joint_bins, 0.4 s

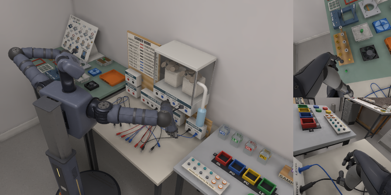R joints 90 70 -115 96 -111 98 13, 423 -537 874, 27 -31 -91, -89 -43 -11, 8, tips 18 30 106, 18 64 107, 7 43 73, -10 40 63, -22 40 58. L joints -12 115 14 126 -81 76 -42, 414 340 1057, 17 -49 -85, 0 -87 50, 72, tips 15 12 123, 16 -106 124, 6 -44 74, -10 -40 66, -21 -39 60. Torso joints 701. Base. Camera -743 -964 2133, 69 40 -61, 51 -86 1

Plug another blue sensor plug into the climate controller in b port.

116 106 141 103 192 152 215 23 128 128 128 128 128 128 128 128 129 128 128 130 128 128 129 128 128 128 128 128 128 128 190 128 128 128 128 128 128 128 128 128 128 128 128 128 128 128 128 128 128 128
